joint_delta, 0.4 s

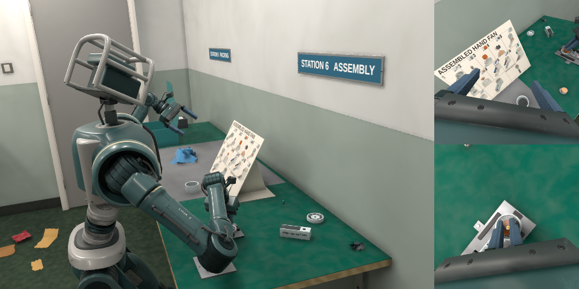R joints 43 32 -65 124 -136 84 26, 375 -25 47, 27 34 -90, 78 -63 0, 13. L joints -17 57 65 123 101 -90 135, 349 421 316, 71 -40 -57, -68 -61 -41, 110. Torso joints 375. Base. Camera 39 -1219 694, 25 93 -28, 96 -28 -7

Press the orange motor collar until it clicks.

R500498497494503503500500 L501503499499501500501500 T499 B500500500
